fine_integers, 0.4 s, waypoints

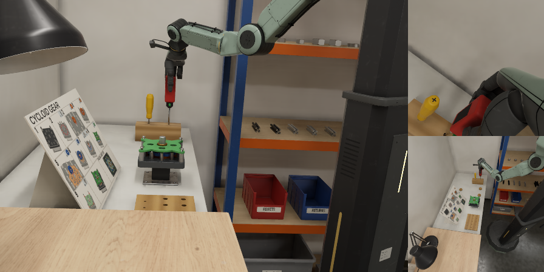R 784 156 233, 0 0 -100, 89 -45 0, 36, tips 20 27 149, 30 82 150, 8 82 150, -13 50 70. Base. Camera -734 949 487, 81 -52 -26, -52 -85 7
78357,15565,23335,26718,16485,52,3576,1983,2746,14886,3037,8219,15016,771,8245,14951,-1342,4980,6996,0,0,0

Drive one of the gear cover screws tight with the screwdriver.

74424,17153,28230,25951,17714,17,2111,2288,6014,13881,2843,6398,14513,710,6636,14356,-1342,5068,6759,-3,-1,-6
